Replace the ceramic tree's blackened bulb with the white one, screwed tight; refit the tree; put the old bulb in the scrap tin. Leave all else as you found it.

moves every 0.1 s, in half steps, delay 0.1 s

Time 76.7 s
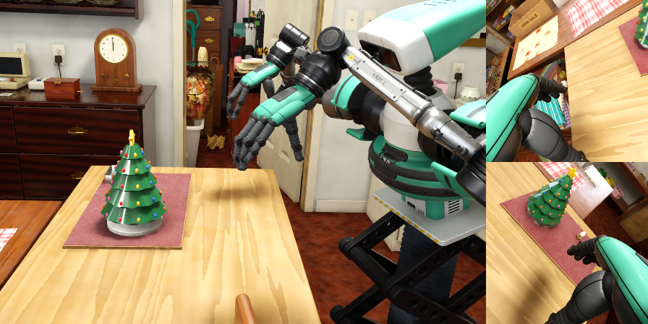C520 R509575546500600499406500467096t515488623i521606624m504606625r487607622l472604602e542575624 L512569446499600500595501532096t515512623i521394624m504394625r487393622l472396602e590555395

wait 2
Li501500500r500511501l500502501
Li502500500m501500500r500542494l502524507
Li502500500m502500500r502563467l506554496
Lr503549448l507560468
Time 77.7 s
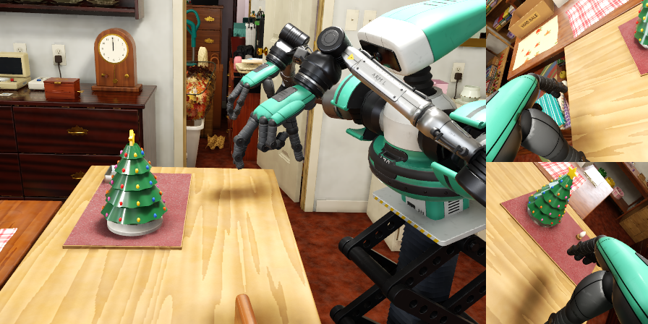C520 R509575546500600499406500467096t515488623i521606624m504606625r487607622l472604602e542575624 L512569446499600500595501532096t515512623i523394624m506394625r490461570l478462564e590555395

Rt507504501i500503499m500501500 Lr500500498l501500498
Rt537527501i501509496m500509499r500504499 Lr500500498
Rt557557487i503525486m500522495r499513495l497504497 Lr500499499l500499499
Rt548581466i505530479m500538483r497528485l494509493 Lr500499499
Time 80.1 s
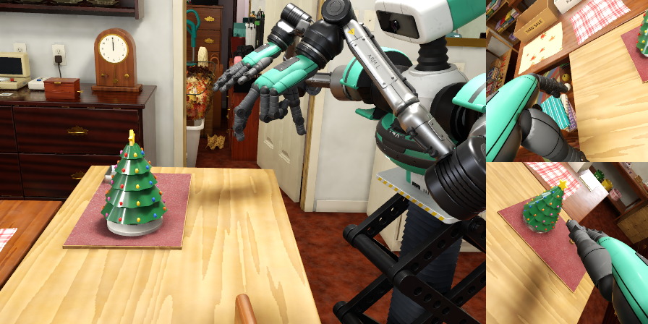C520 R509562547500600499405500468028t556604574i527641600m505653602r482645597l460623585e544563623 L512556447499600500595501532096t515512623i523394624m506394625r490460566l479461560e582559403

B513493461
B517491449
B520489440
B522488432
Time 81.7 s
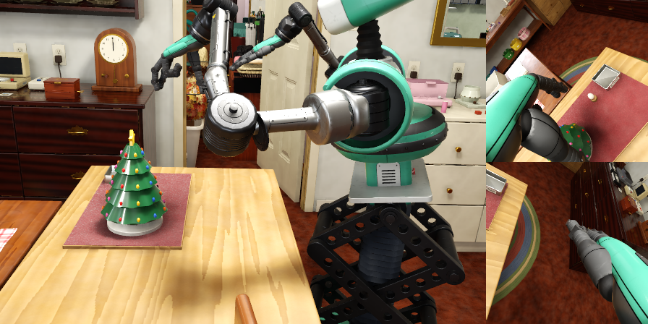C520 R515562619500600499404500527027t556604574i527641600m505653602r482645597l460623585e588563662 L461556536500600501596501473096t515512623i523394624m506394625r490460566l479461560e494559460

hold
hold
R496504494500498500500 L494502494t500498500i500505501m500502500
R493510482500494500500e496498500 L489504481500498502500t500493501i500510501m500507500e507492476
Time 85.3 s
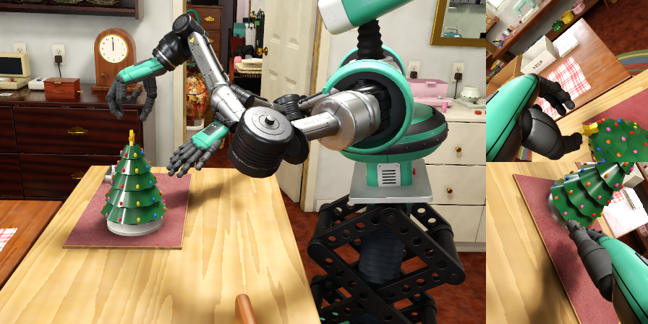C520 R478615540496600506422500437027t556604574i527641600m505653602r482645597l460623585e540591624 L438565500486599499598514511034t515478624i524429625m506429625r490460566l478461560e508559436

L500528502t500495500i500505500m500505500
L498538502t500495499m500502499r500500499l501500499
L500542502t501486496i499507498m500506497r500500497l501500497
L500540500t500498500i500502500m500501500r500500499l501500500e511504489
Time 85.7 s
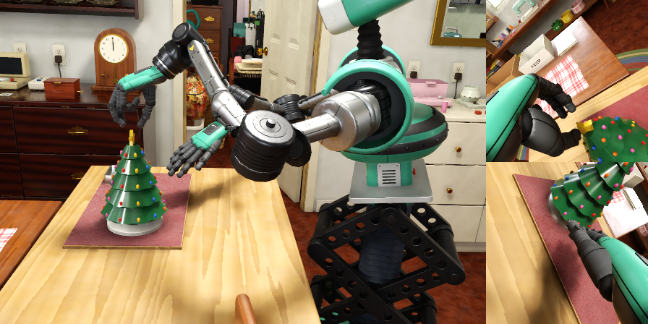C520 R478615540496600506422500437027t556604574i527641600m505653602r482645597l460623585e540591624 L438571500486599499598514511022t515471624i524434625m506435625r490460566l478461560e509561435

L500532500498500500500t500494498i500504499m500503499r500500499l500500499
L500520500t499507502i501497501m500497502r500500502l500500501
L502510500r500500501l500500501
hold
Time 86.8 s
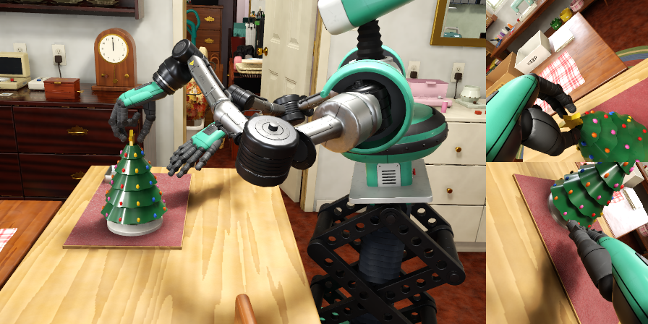C520 R478615540496600506422500437027t556604574i527641600m505653602r482645597l460623585e540591624 L438578501486599498598514510021t515471624i524435625m506435626r490460566l479461560e510562433

hold
Lt500494500i500505500m500505500
hold
Lt500495500i500505500m500506500
Lt500495500i500505500m500506500
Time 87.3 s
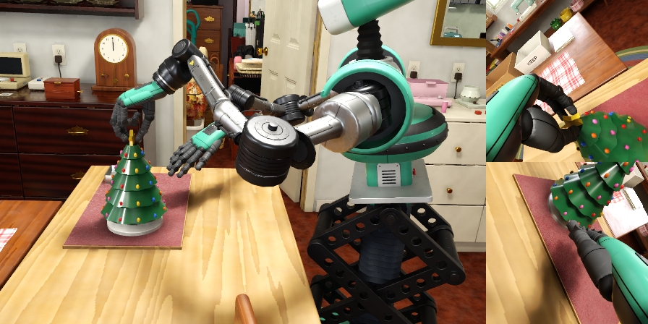C520 R478615540496600506422500437027t556604574i527641600m505653602r482645597l460623585e540591624 L438578501486599498598514510012t515466625i524439625m506439626r490460566l479461560e510562434

L500498500500498500500t500495500i500505500m500506500
Lt500495500i500505500m500501499
Lt500499500i500503500m500503499
Lt502486495i498506498m500509496r500500499l500500499
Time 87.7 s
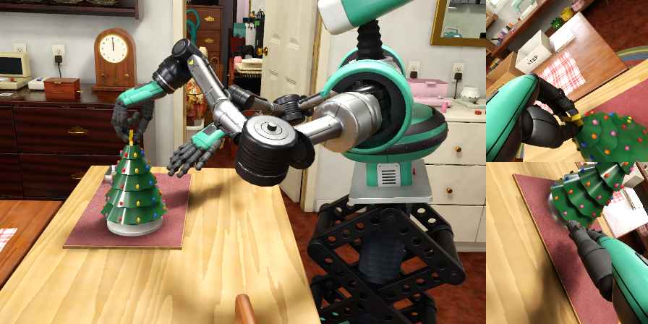C520 R478615540496600506422500437027t556604574i527641600m505653602r482645597l460623585e540591624 L438578501486599498598514511005t515463625i524444626m506442626r490460566l479461560e510562434

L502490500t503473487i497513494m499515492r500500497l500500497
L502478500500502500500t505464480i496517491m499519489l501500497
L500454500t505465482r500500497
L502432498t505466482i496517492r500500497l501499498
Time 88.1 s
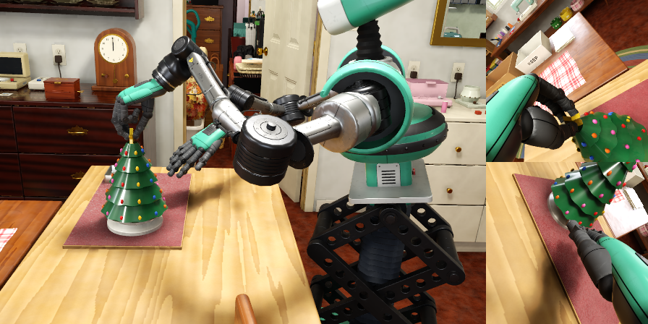C520 R478615540496600506422500437027t556604574i527641600m505653602r482645597l460623585e540591624 L438576500487599498599513510002t515461624i524444625m504444626r490460563l479461557e510562434

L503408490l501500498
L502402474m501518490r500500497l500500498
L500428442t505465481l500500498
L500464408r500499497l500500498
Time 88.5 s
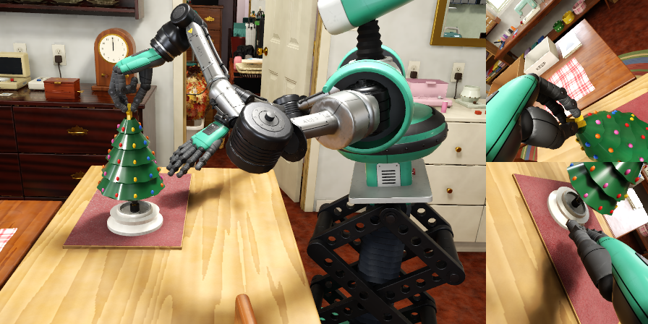C520 R478615540496600506422500437027t556604574i527641600m505653602r482645597l460623585e540591624 L438558497486599498599514510002t515462624i528446625m506444626r490460560l479460554e507557436

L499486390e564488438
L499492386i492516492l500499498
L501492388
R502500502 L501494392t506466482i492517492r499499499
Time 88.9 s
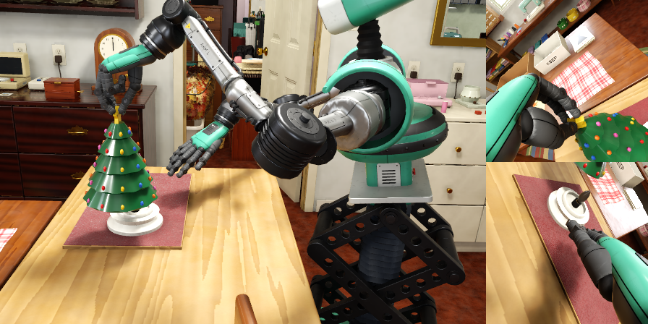C520 R478615540496600506422500437027t556604574i527641600m505653602r482645597l460623585e540590624 L437556473486599498599514510002t514461624i527445625m507444626r490459557l479460552e519555425

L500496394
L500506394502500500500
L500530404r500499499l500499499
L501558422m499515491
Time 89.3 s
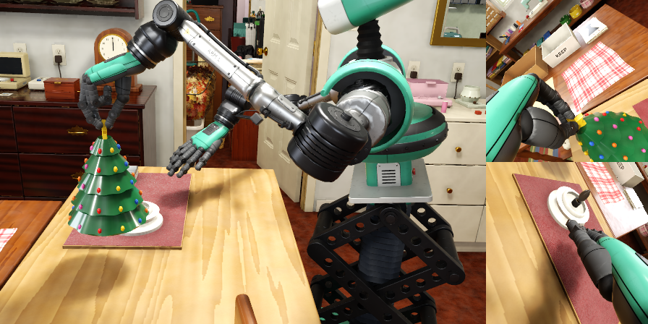C520 R478615540496600506422500437027t556604574i527641600m505653602r482645597l460623585e540591624 L436558451486599499599514510001t516461624i517444625m506446625r490459557l478459551e532552417

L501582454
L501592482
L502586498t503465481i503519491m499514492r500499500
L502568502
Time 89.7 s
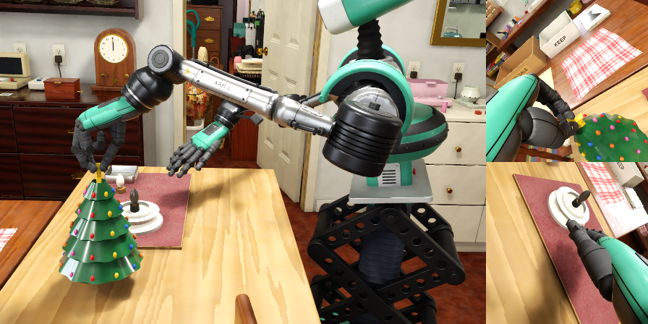C520 R478615540496600506422500437027t556604574i527641600m505653602r482645597l460623585e540591624 L436577442487599499599513510001t516461624i517444625m506446625r490458556l478458551e544548413

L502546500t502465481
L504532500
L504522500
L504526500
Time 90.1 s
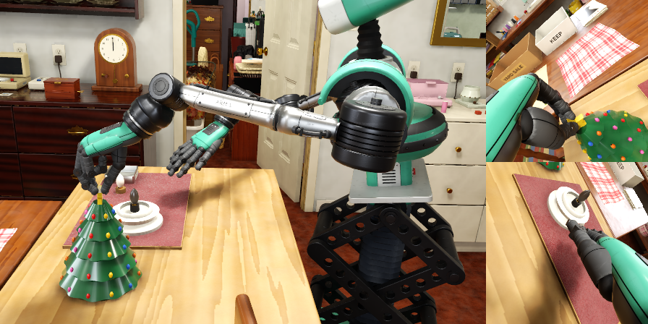C520 R478615540496600506422500437027t556604574i527641600m505653602r482645597l460623585e540590624 L436585442485599499598515510001t516462624i518445625m508446625r490457556l478458550e546547413

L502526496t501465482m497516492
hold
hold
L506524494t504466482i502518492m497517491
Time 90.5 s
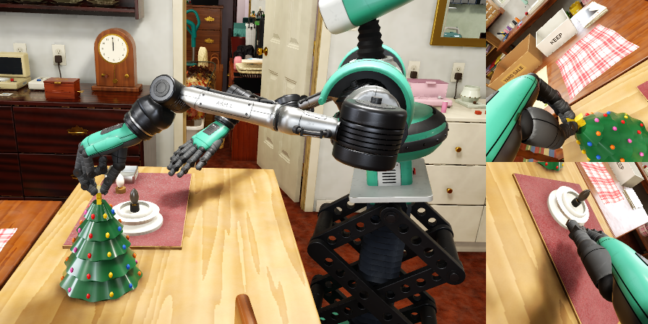C520 R478615540496600505422500437027t556604574i527641600m505653602r482645597l460623585e540591624 L435585443484599499598516510001t515461624i518444625m508445625r490457556l478458550e546547413

L504526496t503473488i502515494m498513493
L496518502t500491497i499505498m499505498
L488508507t498501500i495500500m499500500
L490504503t498502500i497500500m499500500
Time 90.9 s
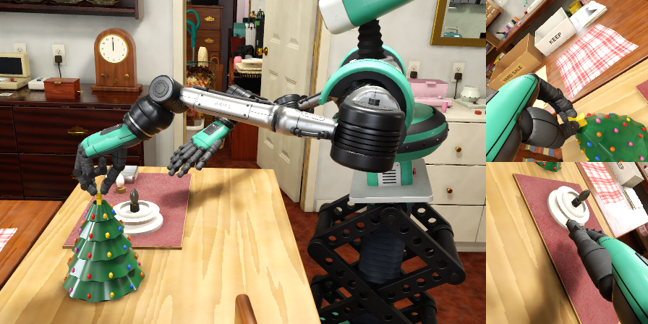C520 R478615540496600506422500437027t556604574i527641600m505653602r482645597l460623585e540591624 L435586444485599499598515510003t517461624i521443626m508444625r490457556l478458550e545548413

R498500498 L496500500t499501500i498499500m500498500
R494502494 L498490500t499500500i499497500m500497500
R487506487 L500476502t499504499i499493500m500493500r500501502l500501501
R475514478 L500448502t499511499i501488500m500489500l500501503
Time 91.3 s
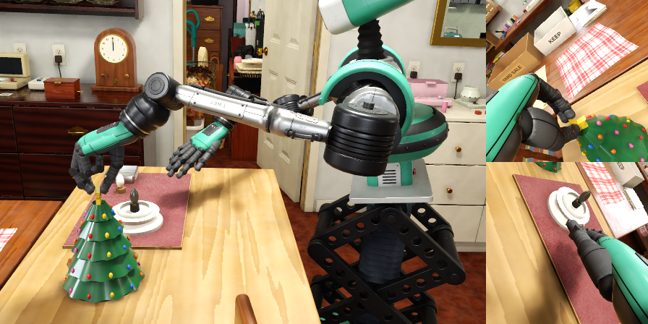C520 R477615539496600506422500437027t556604574i527641600m505653602r482645597l460623585e539591623 L434585444486599499598514510009t516466625i519442625m507442625r490457556l478458550e543549413

R468518470 L500430506500506500500t499513499i502488500m500489500r500502506l501502506
R462520466 L502450532498540496500t500508500i502493500r500501504
R462520466500500502500 L504482562496576494500t500502500i503498500m499497500l500500502
R462522466 L503506580496596492500i502500500r500500502l500500502
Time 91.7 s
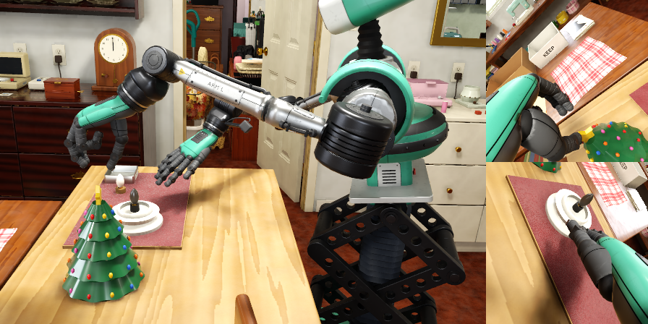C520 R470619533496600506422501437027t556604574i527641600m505653602r482645597l460623585e536591616 L434574449488599500599512491033t515478624i521430625m507430625r490459562l479461556e541550414

R464522468 L505520588498604492500i502500500
R472516474 L505528590498608492500r500500502
R481512483 L503534588498610494500r500500502l500500502e413534547
R491512491 L504546592496610496500r500500502e406534560
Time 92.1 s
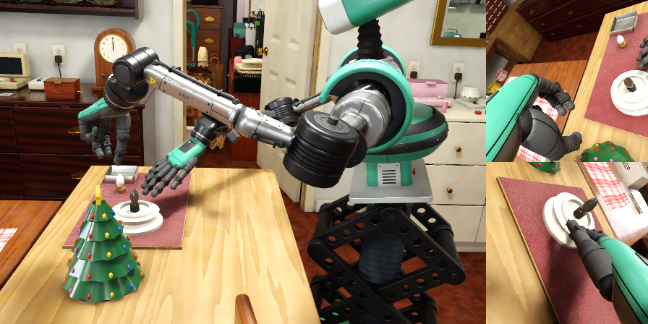C520 R463623526496600506422500437027t556604574i527641600m505653602r482645597l460623585e533590608 L435578467495600504566506425032t515477624i523430625m506430625r490459564l478461558e530555418

R498516498 L506554597496608498500l501500501e405534574
R502518502 L506566597496608500500r500501501e406534589
R502520502 L504568592496606500500e414528601
R504522502 L505566582496594500500e426520600
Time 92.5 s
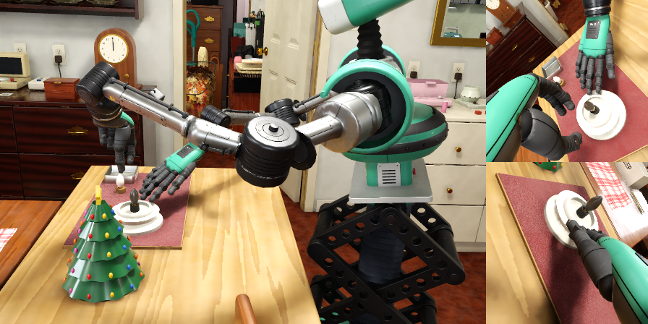C520 R463627526495600506422500437027t556604574i527641600m505653602r482645597l460623585e533591607 L437591487499600503492503400032t515477624i523430625m506430625r490460566l479461559e510562433

R506520504 L504554568496578500500
R508524504 L503536546496556502500
R506526504 L502522528498534502500
R506522502i501500499m501497504 L501512512500516500500
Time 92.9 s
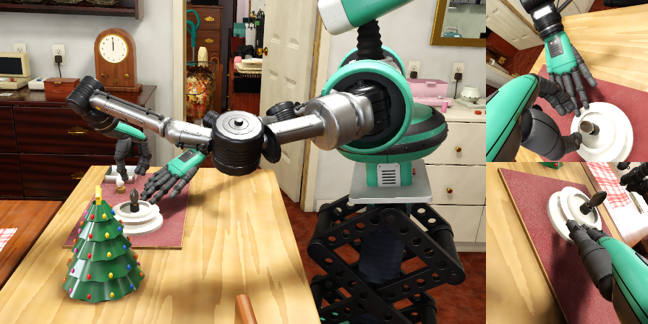C520 R463630526493600504422497438031t556604574i526644596m503656598r482645597l460623585e534594608 L438601500500600500444500417032t515477624i523430625m506430625r490460566l479461559e498565452

R504518502i501499500
Ri501497503m502495506
Ri501496503m502493508
Ri501496503m502493509
Ri502496502m503493508
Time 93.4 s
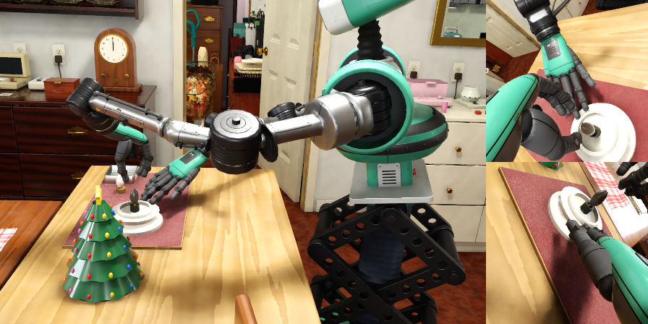C520 R463630526492600503422495438031t556604574i526645595m503657597r482645597l460623585e535595609 L438602501500600500441500419032t515477624i523430625m506430625r490460566l479461559e497566455

Ri502499499m503492509
Rm503493508 L496502500
Ri502500498m503491510
Ri501498500
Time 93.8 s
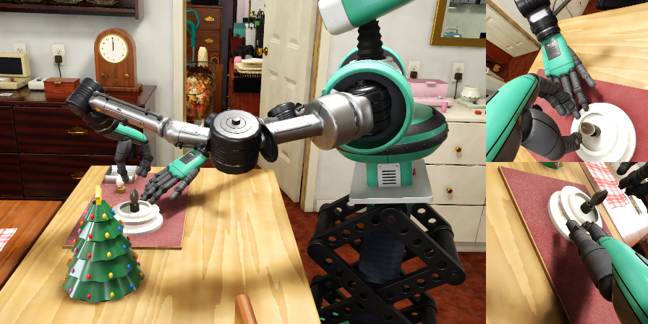C520 R463631527492600503422495438032t556604574i527645593m504657597r482645597l460623585e535595609 L438602501500600500441500419032t515477624i523430625m506430625r490460566l479461559e497566455

Ri501498502m503490511
Rm503487514
Ri500498503m503487515 L498502498500504500500t500499500i500501500m500501500
Ri500498503m503486515 L498504498500510500500t501490499i500505499m500505499r500499499l500500499
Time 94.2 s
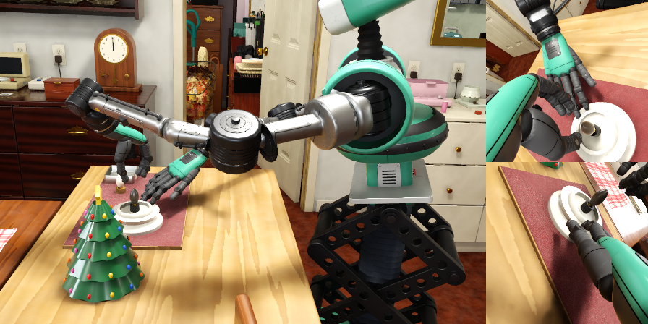C520 R463631527492600503422495438031t556604574i528645593m504657597r482645597l460623585e535595609 L438602501500600500441500419032t515477624i523430625m506430625r490460566l479461559e497566455

Ri500498504m503486515 L500508498500524500500t500498500i500501500m500501500r500499500l500500501
Ri500498504 L500514498500540500500t501490498i500505499m500505499r500500499l500500499
Rm504486515 L498522496500552500500t499504501i500498501m500498501r500500501l500500501
Ri499497504m504485515 L498530498498558500500e481470555
